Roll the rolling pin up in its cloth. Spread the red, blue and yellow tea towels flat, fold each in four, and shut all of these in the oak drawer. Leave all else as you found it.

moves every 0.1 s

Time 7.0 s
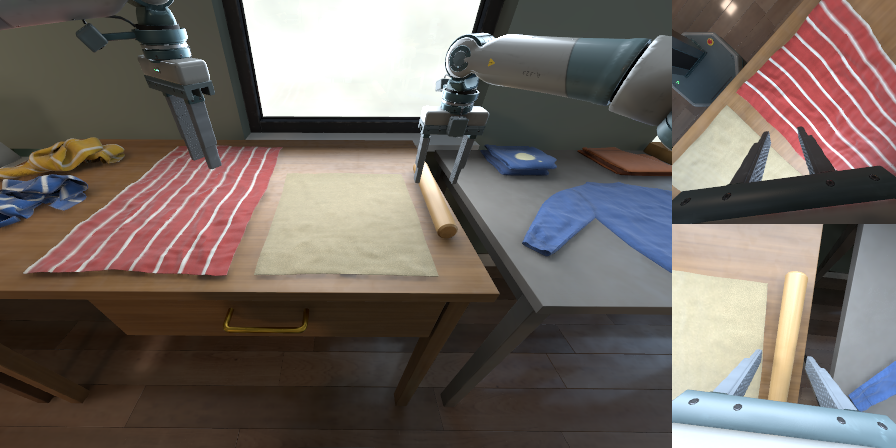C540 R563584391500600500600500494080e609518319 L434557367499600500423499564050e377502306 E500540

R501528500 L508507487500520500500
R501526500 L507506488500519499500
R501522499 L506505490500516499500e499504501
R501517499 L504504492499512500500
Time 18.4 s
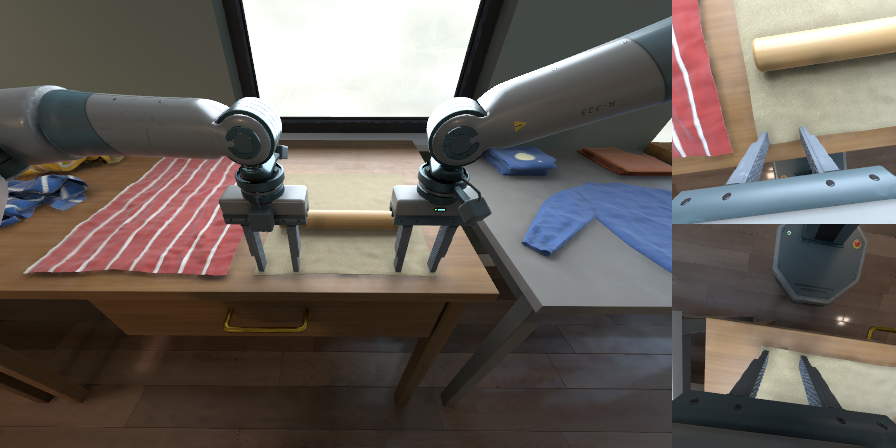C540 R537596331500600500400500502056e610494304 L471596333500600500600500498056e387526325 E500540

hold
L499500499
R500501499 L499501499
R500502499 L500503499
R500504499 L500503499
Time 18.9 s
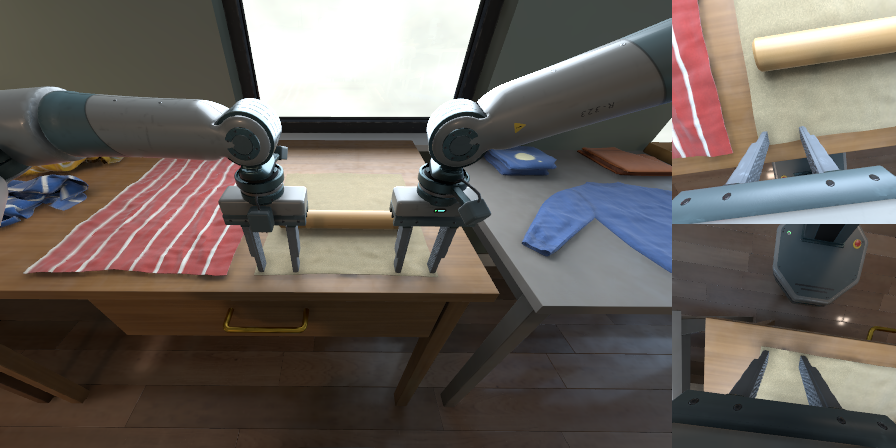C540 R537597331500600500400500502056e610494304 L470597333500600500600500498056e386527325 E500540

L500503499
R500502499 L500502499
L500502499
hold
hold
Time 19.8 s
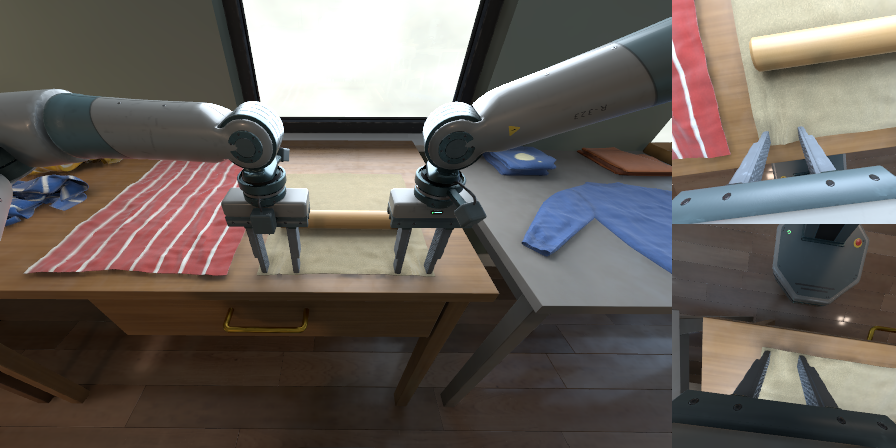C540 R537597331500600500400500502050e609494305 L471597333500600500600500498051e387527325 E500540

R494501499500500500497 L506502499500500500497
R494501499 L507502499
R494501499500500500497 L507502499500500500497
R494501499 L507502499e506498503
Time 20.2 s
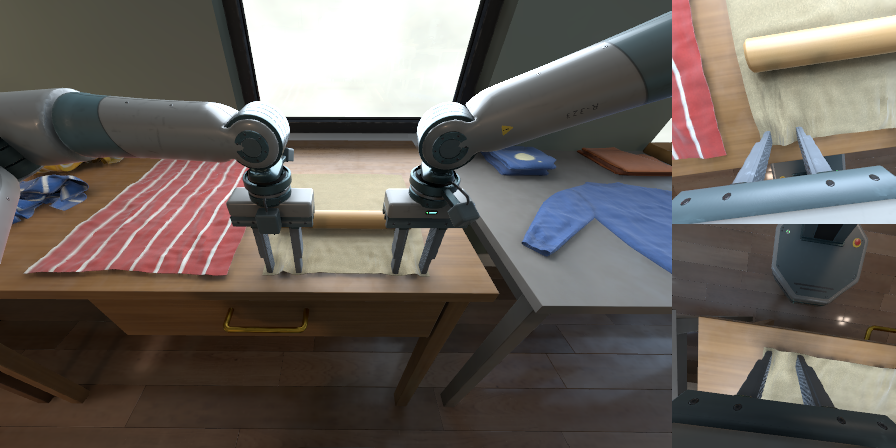C540 R535597331500600500400500502044e607494306 L473597333500600500600500498045e389527326 E500540

R493501499500500500497 L507502499500500500497
R493501499 L506502499
R494501499500500500497 L506502499500500500497
R495501499 L505502499
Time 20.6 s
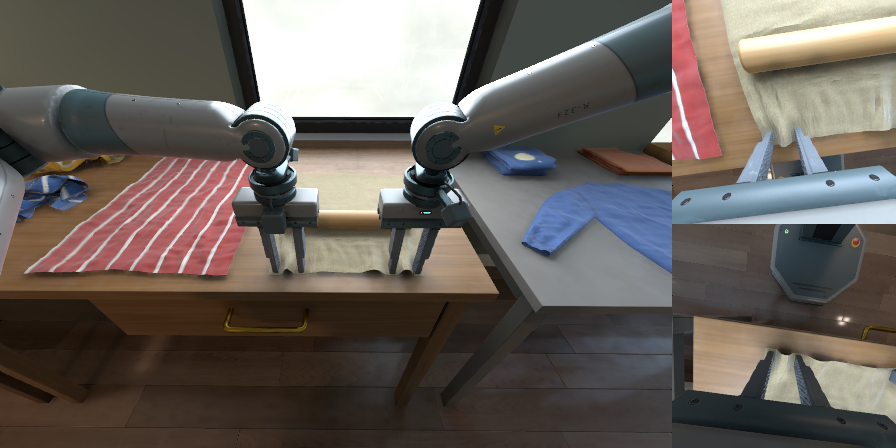C540 R532597331500600500400500502038e605493307 L475597333500600500600500498039e391526327 E500540

R497501499500500501497 L504502499500500500497
hold
R500501500500500500497 L501502499500500500497
hold
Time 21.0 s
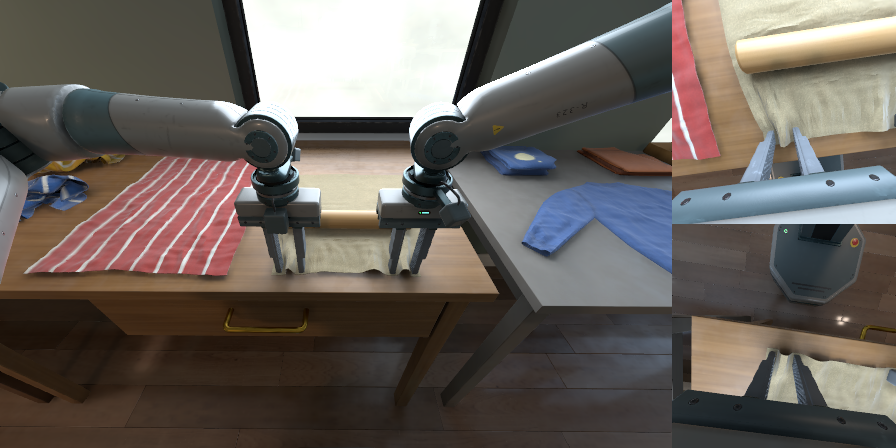C540 R532597331500600500400500502032e605493308 L476597333500600500600500498033e392526327 E500540

R500501500500500500497 L500502499500500500497
hold
R500501499500500500497 L500502498500500500497
R500501499500500500490 L500502499500500500490
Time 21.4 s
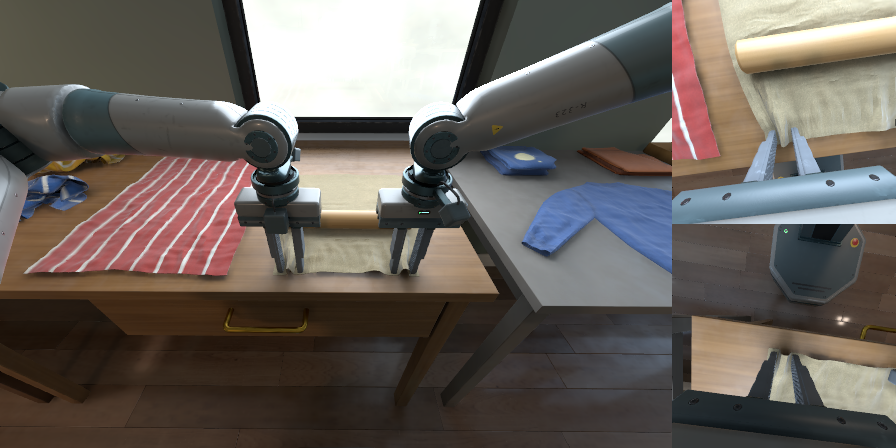C540 R532597332500600500400500502020e605493308 L476597333500600500600500498021e392526327 E500540

R500501499500500500490 L500502499500500500490
R500501499500500500490 L500502499500500500490
R500501499500500500491 L500502499500500500491
R500501499500500500495 L500502498500500500494
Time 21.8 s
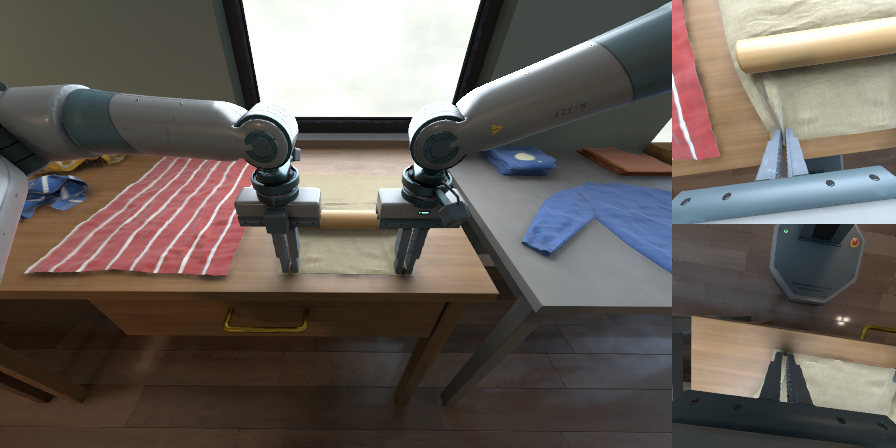C540 R532597331500600500400500502008e605493308 L476597333500600500600500498003e392526327 E500540

R500501499500500500495
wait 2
R501497500 L500497500
R501492502499500500500 L500492501499500500500
R500484505498500500500 L500485504498500500500
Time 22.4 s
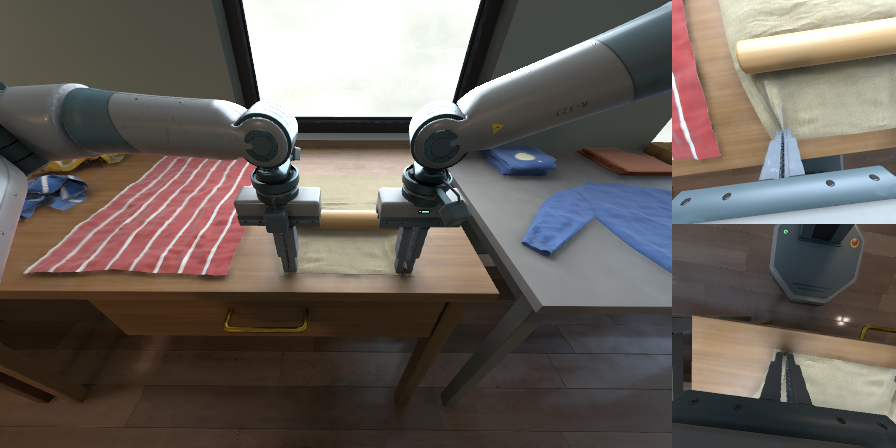C540 R532597332500600500400500502008e605493307 L476597333500600500600500498003e392525327 E500540

R500478507 L500478506
R500474509498500500500 L500474509498500500500
R500474511497500500500 L500473511497500500500
R500474514495500500500 L500475514496500500500
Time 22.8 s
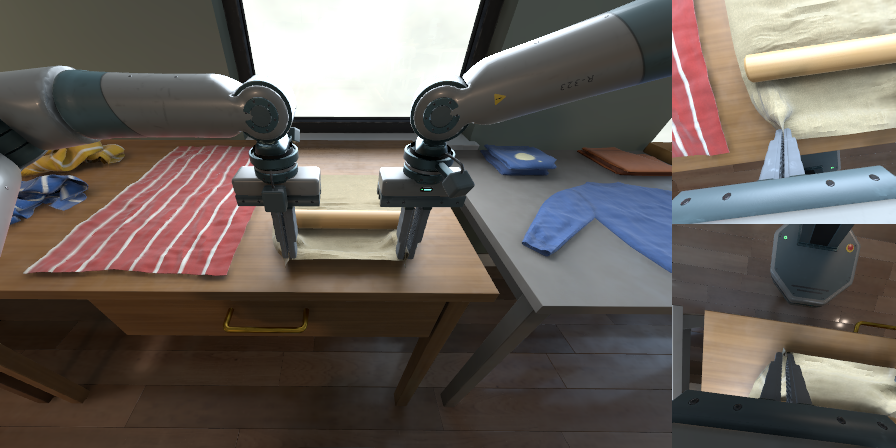C540 R532589335500600497400500502008e606492306 L476589336500600497600500498003e392522327 E500540

R500476516494500500500e494500503 L500476516495500500500
R500477518494500500500 L500477518494500500500e509494502
R500479519494500500500 L500479519494500500500e511494503
R500482521494500500500 L500482521494500500500
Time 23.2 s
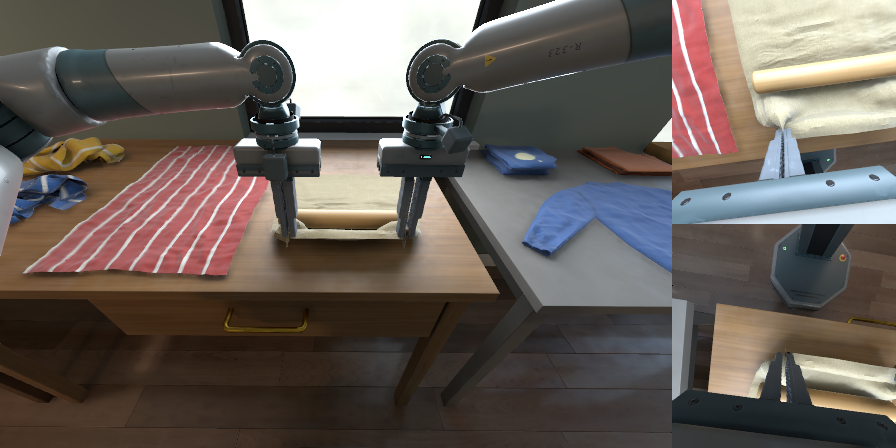C540 R532580341500599490400500502008e604492307 L476581342500599490600500498003e395520327 E500540

R500486523494500500500 L500486523494500500500
R500491525493500500500 L500491525492500500500
R500494526492500500500 L500494526492500500500
R500497526491500500500 L501497527491500500500
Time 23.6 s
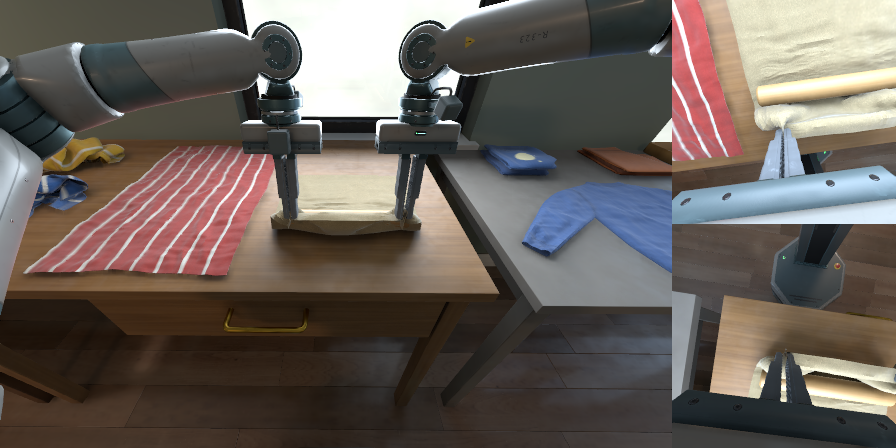C540 R532577350499598481400500502008e600495312 L476577351500598481600500498003e400521329 E500540

R500498527491500500500 L500497527492500500500
R500498526491500500500 L500498526491500501500e526506511
R500499526492500500500 L500498526492500501500e528500509
R500500526491500500500 L500501526491500500500e531496508
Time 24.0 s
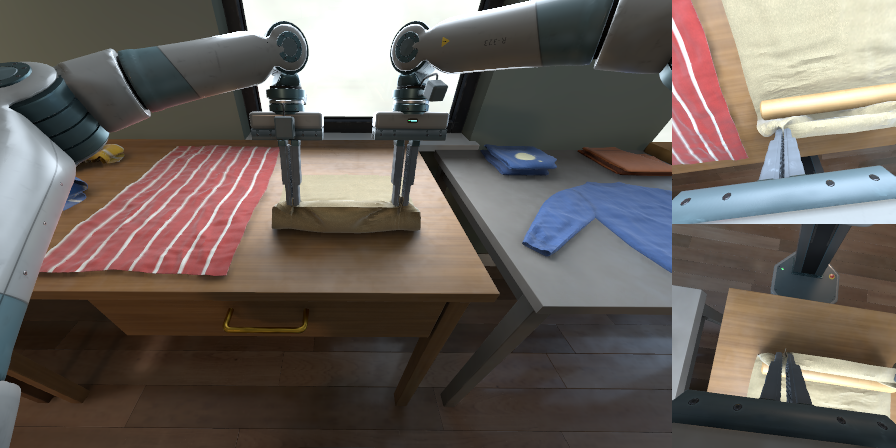C540 R532576359499595470400499502008e593501319 L477576360499595470600500498003e408523332 E500540

R501503525491500500500 L501504525491500500500e534497508
R500508524490500499500 L500508524490500500500e536502509
R500513522490500499500 L500512522490500500500e538510511
R500516519491500500500 L500515519491500500500
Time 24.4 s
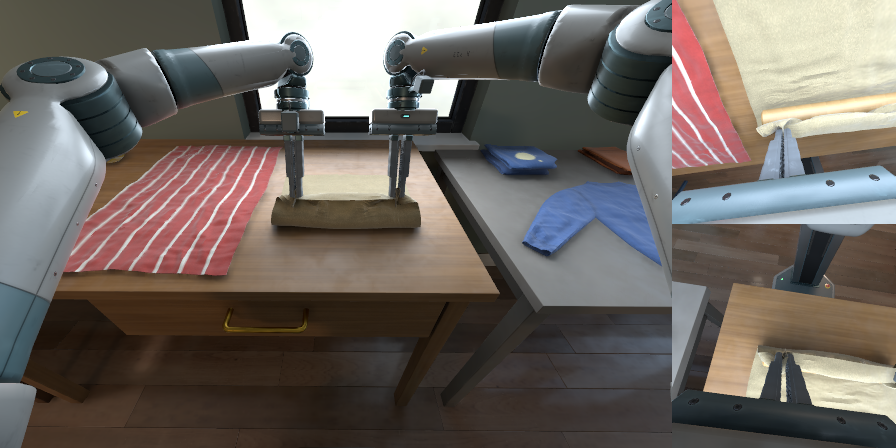C540 R533578368499591459400500502008e583509326 L477579369499591458600500498003e419523335 E500540

R500518516492500500500 L500517516493500500500
R500515511494500500500 L500516511495500501500
R500513507496500500500 L500513507496500501500
hold
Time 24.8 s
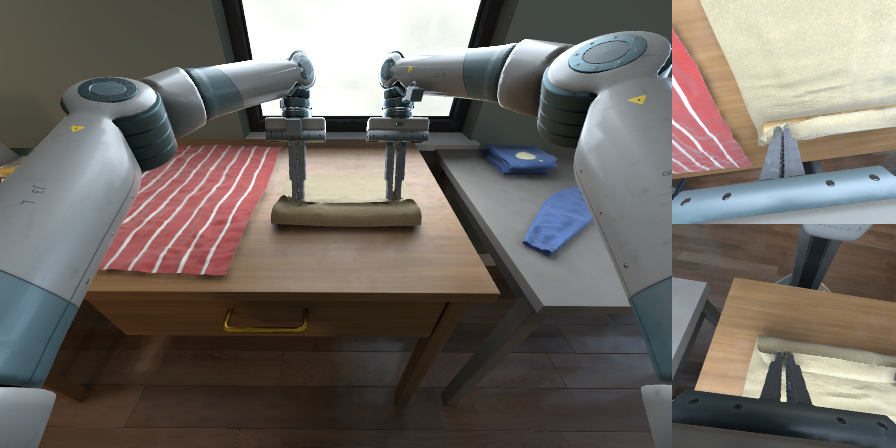C540 R533584373498587451400500502008e576518331 L477584374499587451600500498003e428529337 E500540

L500503500
R500500499
hold
hold
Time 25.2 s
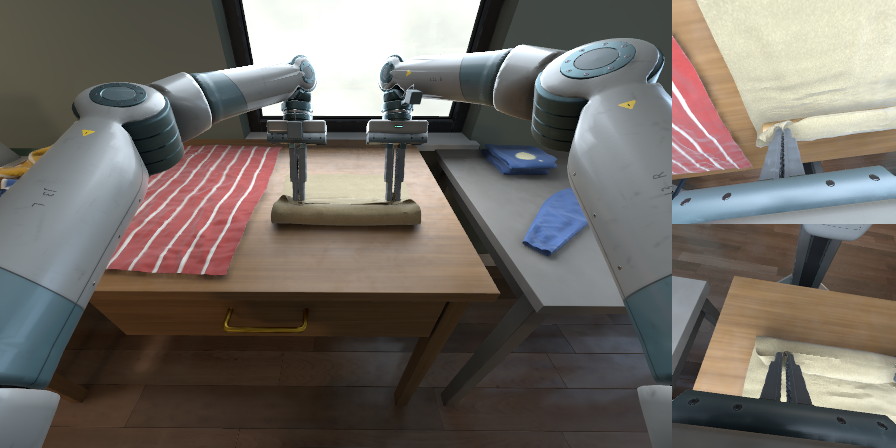C540 R533585373498587451400500502008e575519332 L477585374499587450600500498003e429530338 E500540

R500500502 L499500502501500500500
R500500505502500500500 L500499505502501500500
R500500509503500500500 L500500510504501500500
R500500513505499499500 L500500513505500500500
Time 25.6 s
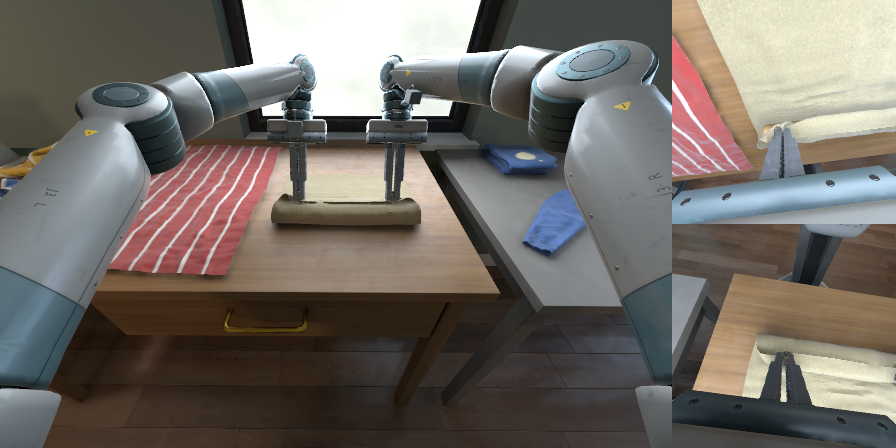C540 R533585375498588452400500503008e574519332 L477585376498588452600500497003e430530338 E500540

R500502515506499499500 L500502515506500500500
R500505516507500499500 L500505515507500500500
R500508514508500500500 L500509514508500500500
R500511513508500500500 L500511513508500500500
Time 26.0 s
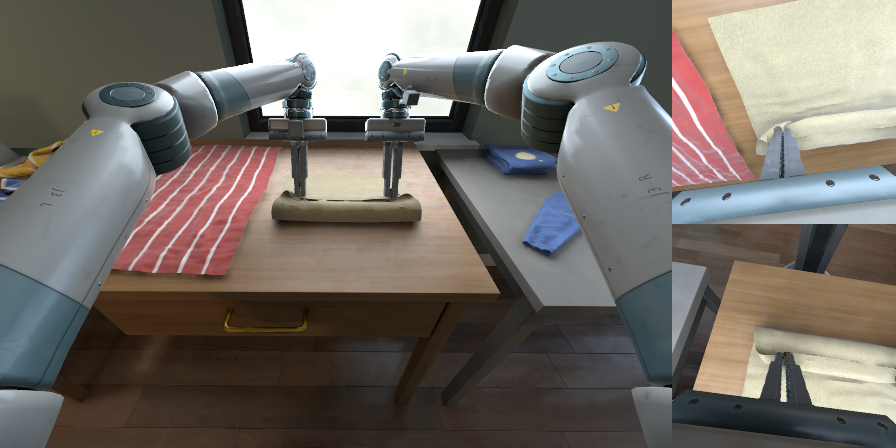C540 R533587381499591458400500502008e572520333 L477587382499591458600500498003e431530338 E500540

R500513510508500500500 L499513510508500499500e496500501
R500514508508500500500 L500514508508500499500e493500500
R500512505507500501500 L499512505507500500500e492502500
R500509502506500501500 L500509502505500500500e495505501
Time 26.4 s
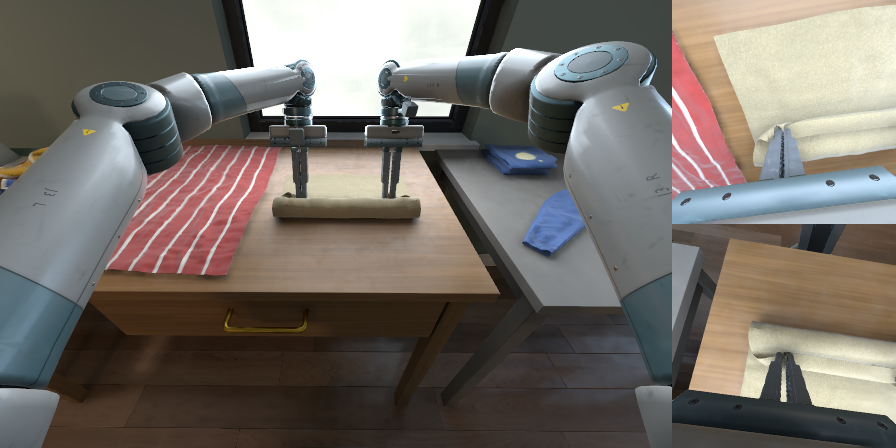C540 R533592384499594467400500502008e575519332 L477592385499594467600500498003e428529338 E500540

L500505500503500500500e498504501
R500502500
hold
L500500499
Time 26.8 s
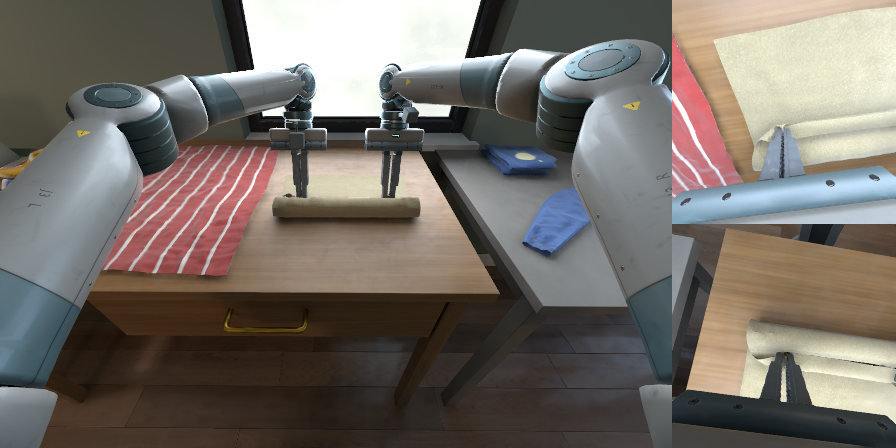C540 R533594385499595470400499502008e577519332 L477593386499595469600500498003e427530338 E500540

hold
hold
hold
R500499498500500500540 L500500498500500500540
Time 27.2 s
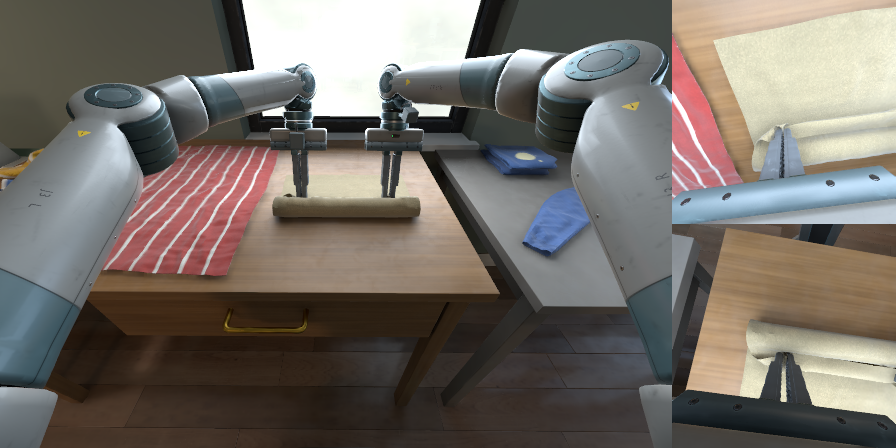C540 R533594385499595469400499502008e577519332 L477594386499595469600500498003e427530338 E500540

R500499498500500500540 L500500498500500500540
R500499499500500500525 L500499499500500500536
hold
R500499499 L500499499
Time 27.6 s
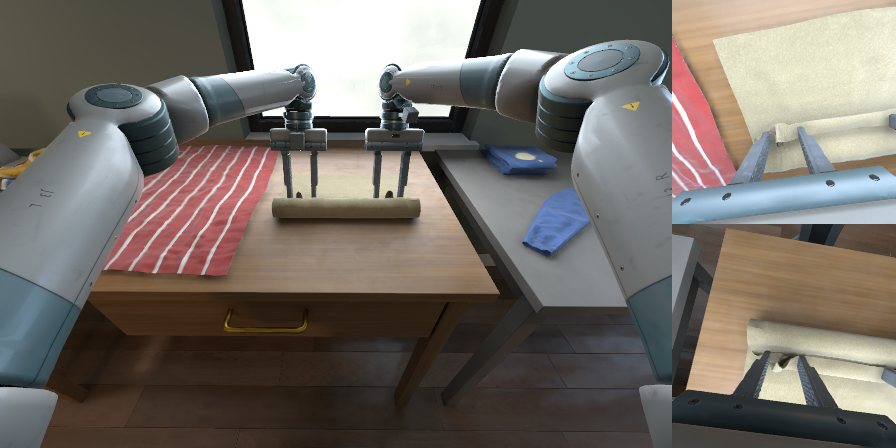C540 R533594385499595469400499502050e577519332 L477594386499595469600500498050e427530338 E500540

hold
hold
hold
R500490501502500499500 L499490501503500500540
R500481503505500499500 L500481503505500500540
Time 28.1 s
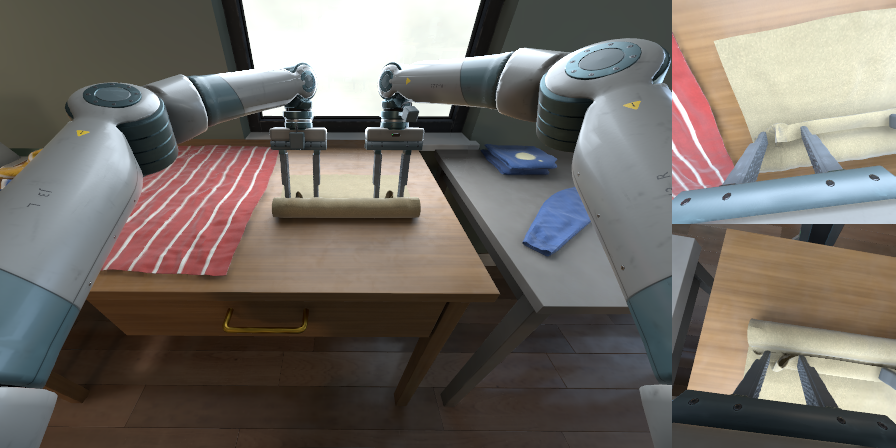C540 R533592385499595470400500502050e577519331 L477592386499595470600500498077e427530338 E500540

R500470504508500500500e501479492 L500470505510500500540
R501466504510500500500 L501467505514500500539
R505468501510500500500 L502469504518500500500e479471488
R510474496508500500500 L505475502520500499500e476472487
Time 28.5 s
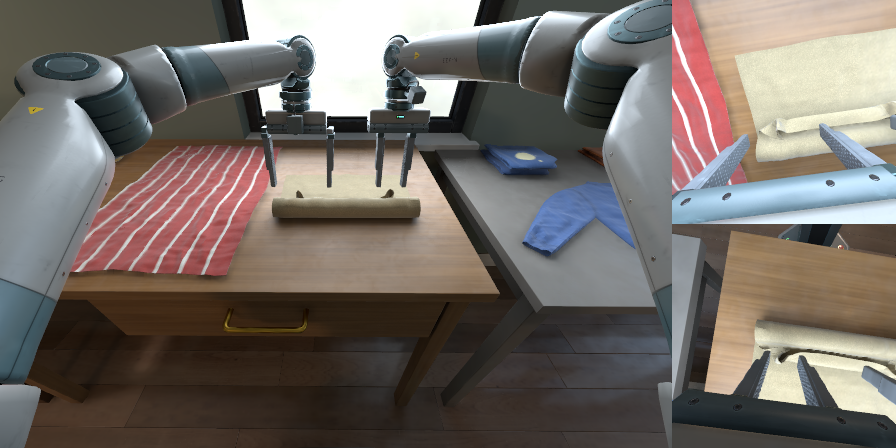C540 R534582386500598481400500502050e579510328 L478582388499599487600501498128e422521335 E500540

R516480491506500500500 L509481500521500499500
R522483488505500500500 L512484497522500499500
R525485486505500500500 L515486495522500500500
R528487483505500500500 L517487494522500500500
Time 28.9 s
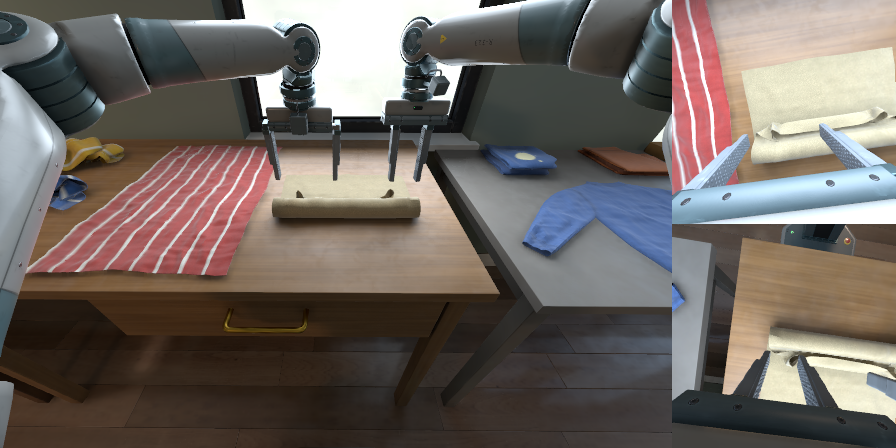C540 R541576382500599487400500502050e589503322 L482577388500599513600501498128e413512330 E500540

R529489482505500500500 L518489493521500499500
R529490482505500500500 L518491493521500499500e494483490
R527491483505500500500 L517493494521500499500e497484491
R525492483504500500500 L516494494522500500500e501484492
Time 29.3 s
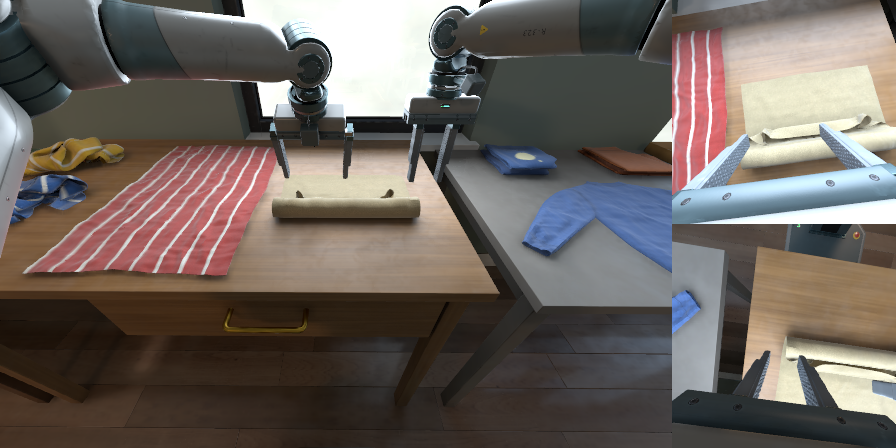C540 R551573377500600494400500502050e601499314 L488574386500592538600501498128e410506326 E500540

R523492483503500500500 L516496495521500500500e504487494
R523492484502500500500 L516497495521501499500
R523492483 L516497495521501499500
R522492482501500500500 L517497495522500499500
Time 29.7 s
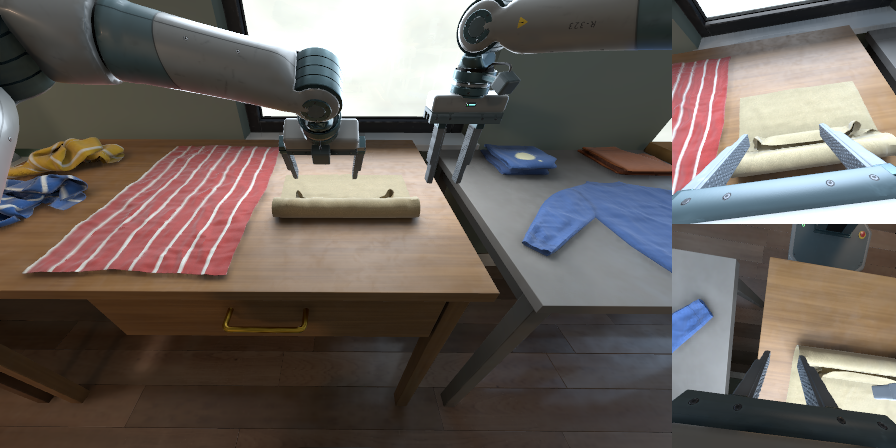C540 R559571371500600496400500502050e610497307 L494573384501580560600500498128e411501324 E500540

R522492482 L517497494522500500500
R522493482501500500500 L517497494522500500500
R521494483501500500500e518497483 L516497495521500500500
R519494483502500500500e517497483 L515498495521500500500
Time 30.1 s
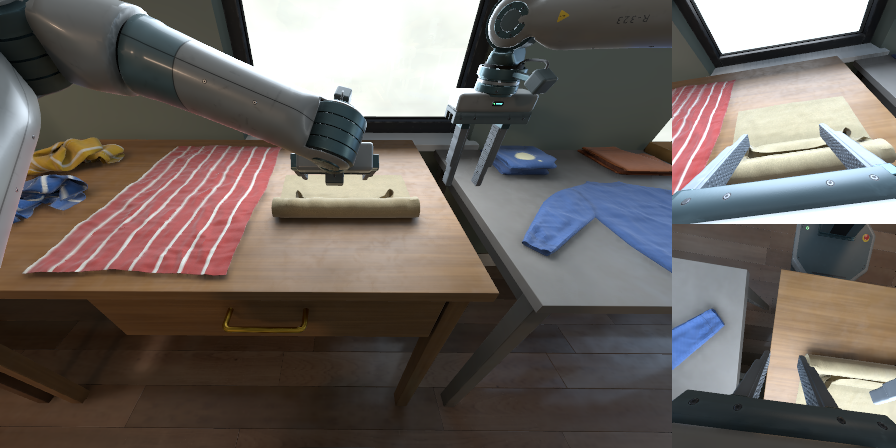C540 R566569365499600498400499502050e618497300 L499573383501561579600501498128e418500325 E500540

R517495485 L514499495521500500500
R515496485 L512500494522500500500
R512498488501500499500 L510502495521500499500
R510498490 L508504495520501499500
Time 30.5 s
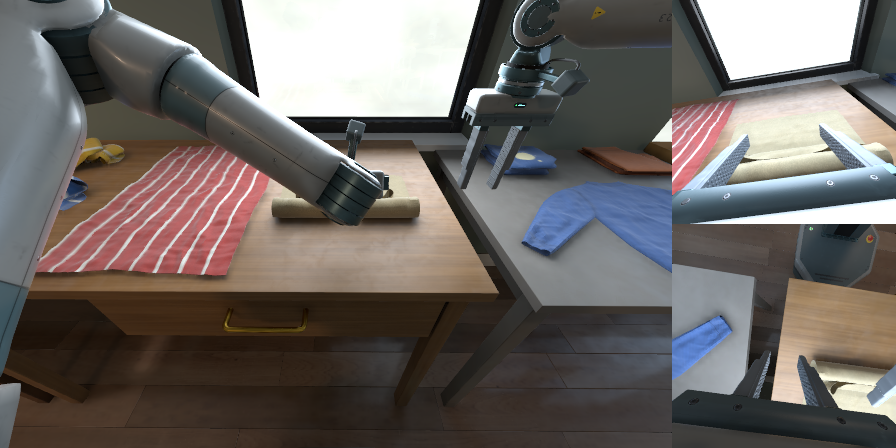C540 R572568361500600500400500502050e624497294 L504573382502540592600500498128e429502328 E500540

R506498492 L505506496517500499500
R504498494 L503507497513500500500
hold
R500499498 L500502499
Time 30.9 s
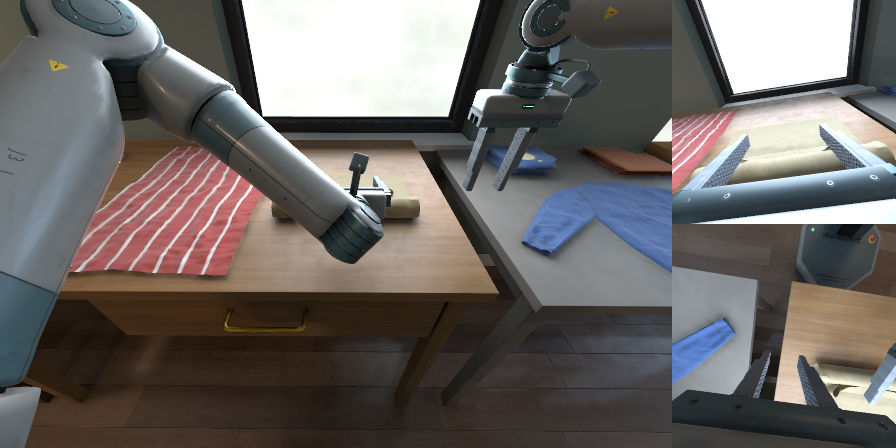C540 R573568359500600500400500502050e626497292 L505575381502526596600500498128e436508331 E500540

L499500499501500500500
hold
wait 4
R498499499 L498499499
hold
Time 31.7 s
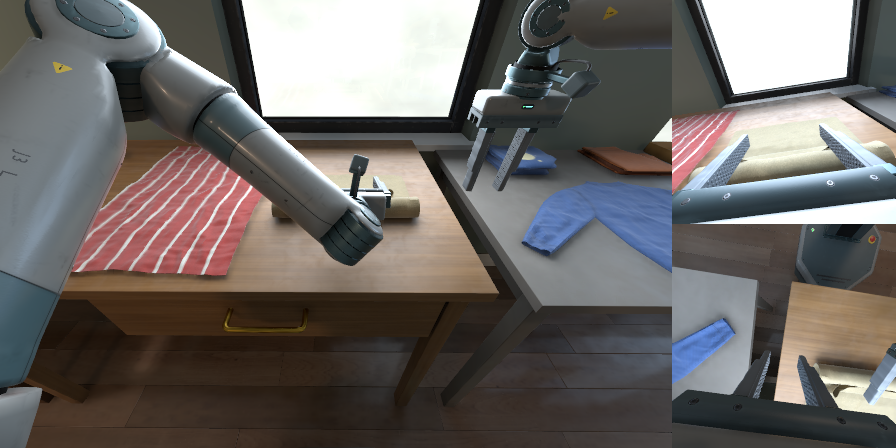C540 R573568359500600500400500502050e626497292 L505576381502526597600500498128e437508331 E500540

hold
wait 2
L499501499
L499503498
L499506498
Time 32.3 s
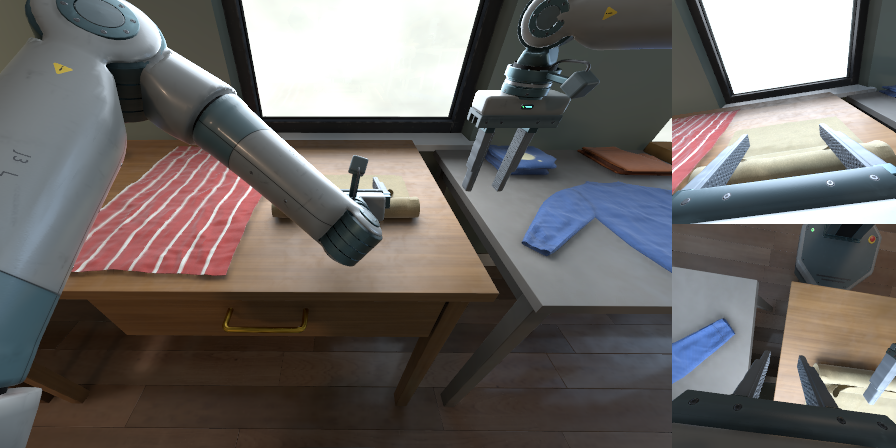C540 R573568359500600500400500502050e626497292 L505576381502526597600500498128e437508332 E500540

L499509498e505505502
L499511498
R499498499 L499511498
L500511497
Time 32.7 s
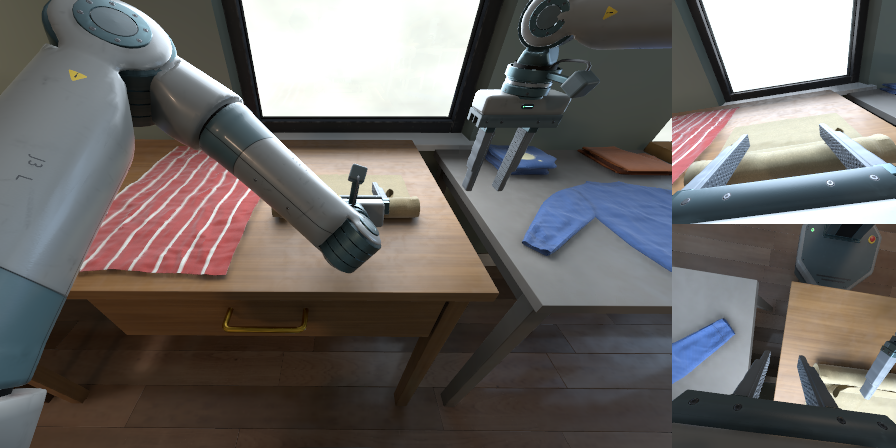C540 R573568359500600500400500502050e626497292 L505580380502526597600500498128e438510332 E500540

L499510497
L499509498
L499507498
hold
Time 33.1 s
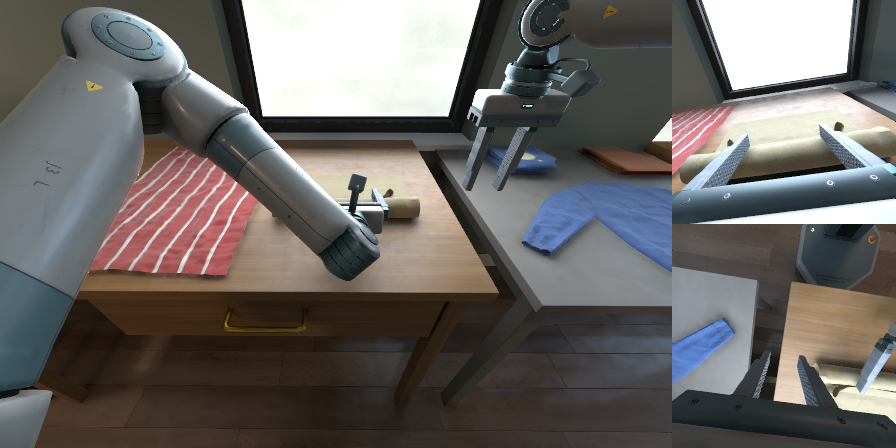C540 R573567359500600500400500502050e625497292 L505583380502526597600500498128e440513333 E500540

hold
L499500499
hold
hold
L499500503
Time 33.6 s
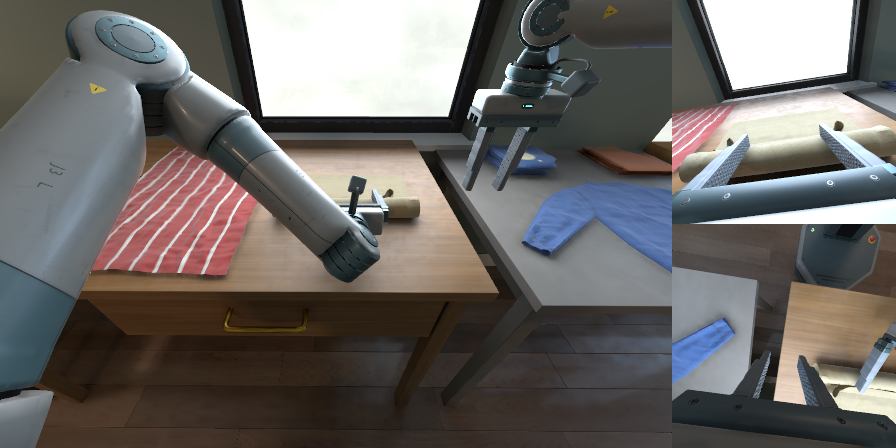C540 R573567359500600500400500502050e625497292 L505584380502526597600500498128e440513334 E500540

L499501506
L499502512
L500503515
L500503519
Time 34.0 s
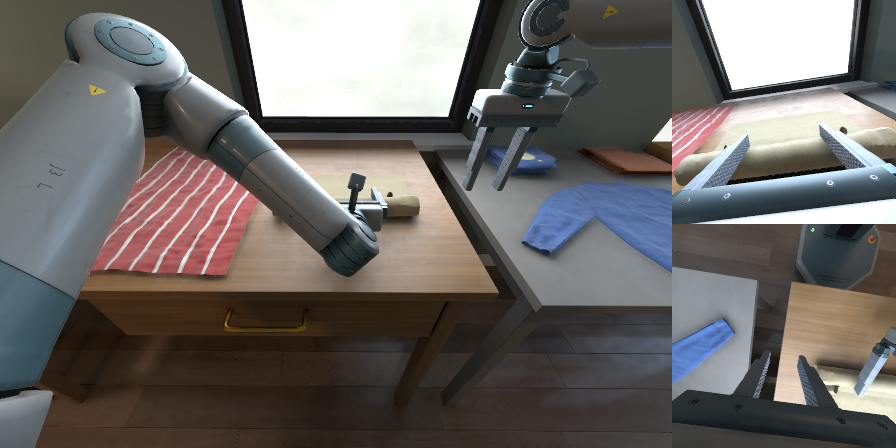C540 R573567359500600500400500502050e625497292 L505584383502526597600500498128e439514334 E500540

L500503520
L499503521
L500502521
L499502521
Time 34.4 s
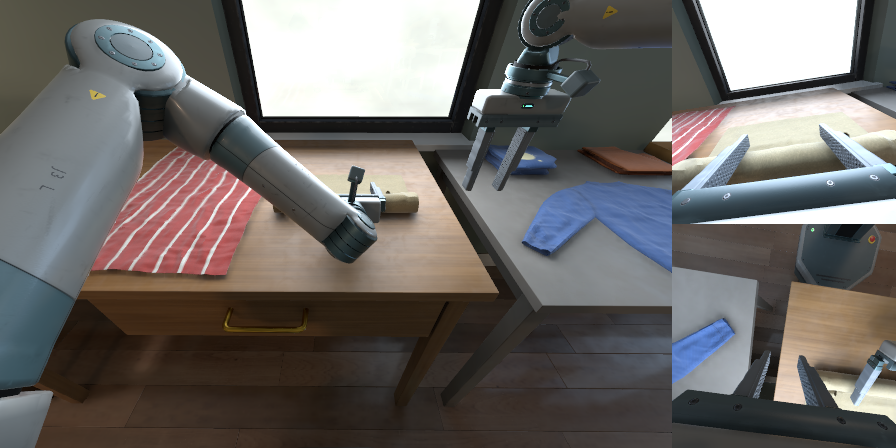C540 R573567359500600500400500502050e625497292 L505585391502526597600500498128e437515334 E500540

L499502521
L499502521
L499502522
L500502522
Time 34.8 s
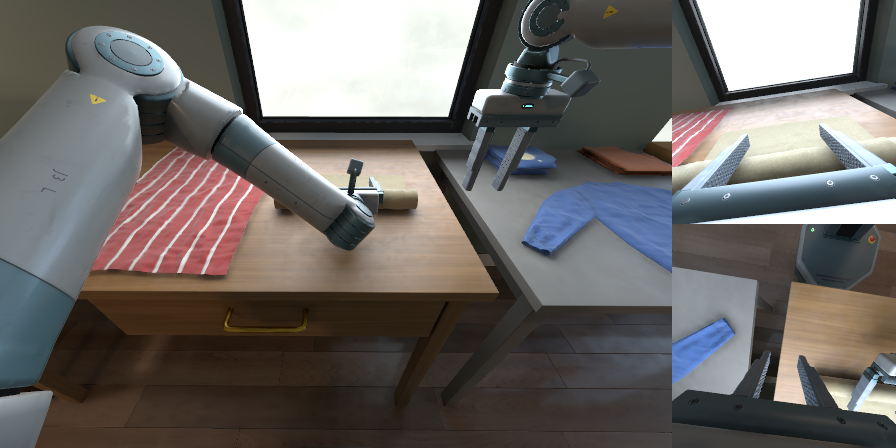C540 R573567359500600500400500502050e626497292 L505585398502526597600500498128e436517335 E500540

L500503522e501504502
L500503522
L500503521
L499503521
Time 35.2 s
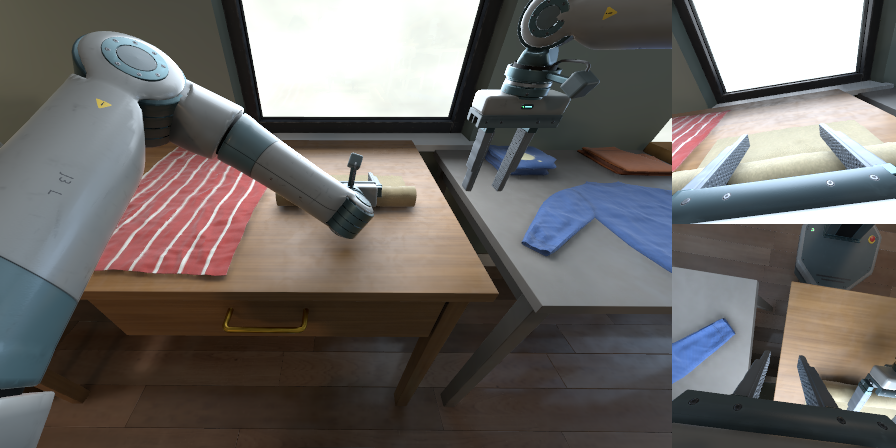C540 R573568359500600500400500502050e626497292 L506586406502526596600501498128e436518335 E500540

L499503521
L499503521
L499503519
L499502516
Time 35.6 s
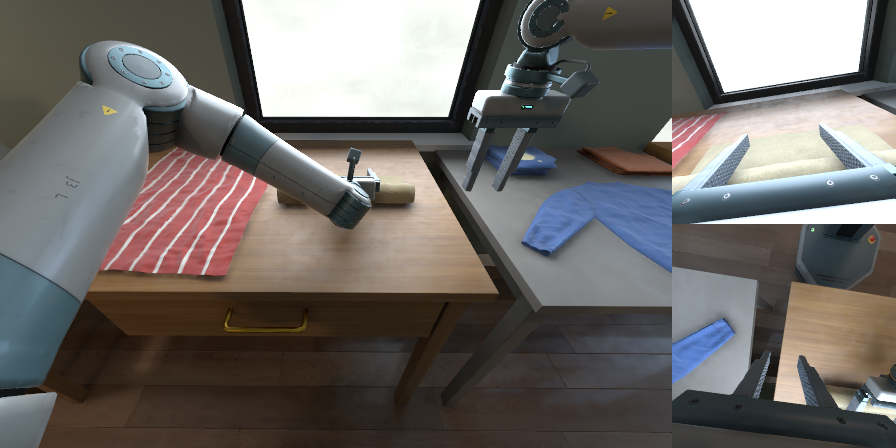C540 R573568359500600500400500502050e626497292 L506587413502526596600500498128e436520336 E500540

L499502512
L500501507
hold
hold
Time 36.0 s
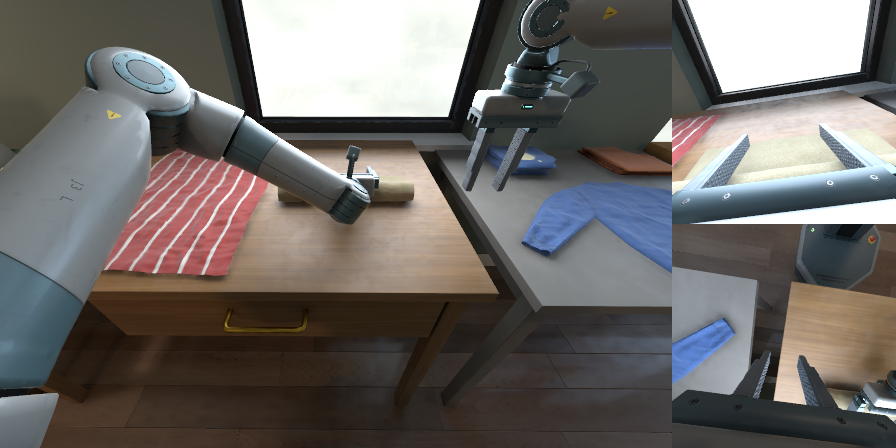C540 R573568359500600500400500502050e626497292 L506588417502526596600500498128e436521336 E500540

hold
L499495498
L499489496
L499484489
